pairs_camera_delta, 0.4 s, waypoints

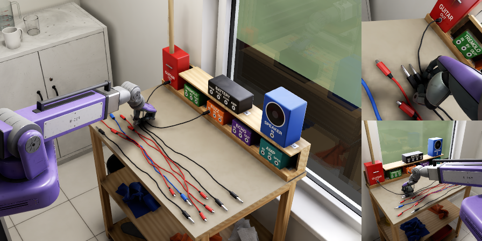R -167 13 1988, -12 85 52, 60 -35 72, 5, tips 17 30 102, 18 65 104, 7 36 86, -9 32 78, -18 32 70. Base. Camera 2053, 0 -80 -61

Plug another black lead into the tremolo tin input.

position x=+8 y=+1 z=+5 rotation rx=-0.1 ry=+0.1 rz=+0.0 grip=-5 thumb thumb_x=+1 thumb_y=+3 thumb_z=+1 index index_x=+0 index_y=-2 index_z=+0 middle middle_x=+0 middle_y=-2 middle_z=-3 ring ring_x=+0 ring_y=-1 ring_z=-3 little little_x=+2 little_y=-1 little_z=-4 | base forward=+0 left=+0 turn_left=+0.0
